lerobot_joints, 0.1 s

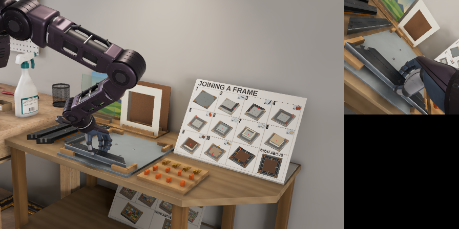R joints 18 73 -87 127 -18 -69 108, 278 -282 34, 3 -9 -100, 97 -24 5, 31, tips 12 19 104, 18 62 105, 4 63 105, -11 60 102, -23 59 92. Torso joints 831. Base. Camera -920 -857 585, 92 24 -29, 27 -96 6
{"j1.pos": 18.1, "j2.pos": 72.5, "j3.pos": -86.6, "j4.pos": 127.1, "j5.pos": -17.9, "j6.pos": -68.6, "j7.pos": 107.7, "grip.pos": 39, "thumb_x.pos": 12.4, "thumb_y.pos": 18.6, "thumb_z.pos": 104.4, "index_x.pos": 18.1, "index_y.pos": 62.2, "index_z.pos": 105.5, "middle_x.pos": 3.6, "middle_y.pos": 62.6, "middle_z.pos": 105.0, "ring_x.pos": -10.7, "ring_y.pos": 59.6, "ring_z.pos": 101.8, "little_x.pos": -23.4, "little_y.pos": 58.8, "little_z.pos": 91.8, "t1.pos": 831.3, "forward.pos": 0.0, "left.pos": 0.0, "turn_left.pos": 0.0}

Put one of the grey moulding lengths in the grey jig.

{"j1.pos": 17.7, "j2.pos": 71.9, "j3.pos": -86.7, "j4.pos": 126.0, "j5.pos": -18.5, "j6.pos": -68.3, "j7.pos": 108.2, "grip.pos": 20, "thumb_x.pos": 13.2, "thumb_y.pos": 38.8, "thumb_z.pos": 98.8, "index_x.pos": 17.5, "index_y.pos": 48.8, "index_z.pos": 102.5, "middle_x.pos": 3.8, "middle_y.pos": 54.4, "middle_z.pos": 102.3, "ring_x.pos": -10.5, "ring_y.pos": 57.9, "ring_z.pos": 101.5, "little_x.pos": -23.3, "little_y.pos": 58.7, "little_z.pos": 91.8, "t1.pos": 831.3, "forward.pos": -0.1, "left.pos": -0.2, "turn_left.pos": 0.0}
